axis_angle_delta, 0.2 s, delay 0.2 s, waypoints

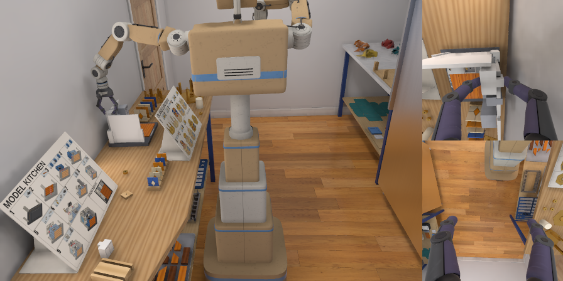R 392 -119 398, 0 0 -100, 0 100 0, 126, tips 0 -74 146, 0 74 147. L 118 740 202, 0 0 -100, -1 100 0, 35, tips 0 26 145, 0 -26 146. Base. Camera -1586 -21 959, 87 10 -49, 8 -99 -7

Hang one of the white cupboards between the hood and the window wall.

right position: 0.0 0.0 0.0; rotation: 0.70 -0.71 -0.01 0.1; index: 0.0 0.0 0.0
left position: 0.0 0.0 -0.4; rotation: 1.00 -0.04 -0.01 0.8; gripper: 2.1; thumb: 0.0 -1.5 -0.5; index: 0.0 2.4 -0.9
base: 0.0 0.0 0.0
